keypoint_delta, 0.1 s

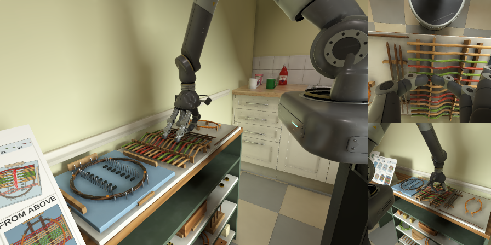R 10 298 796, -1 100 -2, -57 -2 -82, 6, tips 0 -16 157, 30 123 158, 0 13 160, -30 124 157. Base. Camera 390, -1 31 95, 100 4 0

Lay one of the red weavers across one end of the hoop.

R501507499502500505497500497t500500500i500502498m500501499r500500500 B500500500
